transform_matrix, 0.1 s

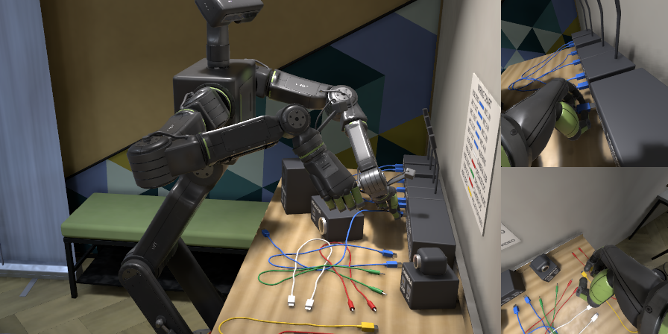R 419 -395 289, 29 47 -83, 59 -77 -23, 5, tips 18 32 106, 18 62 107, 7 43 74, -10 41 66, -21 39 59. L 551 121 31, 42 12 -90, 8 -99 -10, 3, tips 16 -34 107, 18 -60 110, 6 -45 63, -10 -43 56, -22 -42 51. Base. Camera 452 -1556 794, -20 92 -35, 98 21 0
right matrix: 0.750 0.593 0.293 0.419 0.428 -0.773 0.468 -0.395 0.504 -0.225 -0.834 0.289; gripper: 0.005; thumb: 0.018 0.032 0.106; index: 0.018 0.062 0.107; middle: 0.007 0.043 0.074; ring: -0.010 0.041 0.066; little: -0.021 0.039 0.059
left matrix: 0.904 0.079 0.421 0.551 0.029 -0.992 0.124 0.121 0.427 -0.100 -0.899 0.031; gripper: 0.003; thumb: 0.016 -0.034 0.107; index: 0.018 -0.060 0.110; middle: 0.006 -0.045 0.063; ring: -0.010 -0.043 0.056; little: -0.022 -0.042 0.051
base: 0.000 0.000 0.000

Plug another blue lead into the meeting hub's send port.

right matrix: 0.750 0.593 0.292 0.420 0.429 -0.773 0.467 -0.395 0.503 -0.225 -0.834 0.289
left matrix: 0.904 0.080 0.420 0.553 0.070 -0.997 0.039 0.120 0.422 -0.006 -0.907 0.032; gripper: 0.000; thumb: 0.022 -0.063 0.084; index: 0.026 -0.030 0.083; little: -0.021 -0.041 0.051
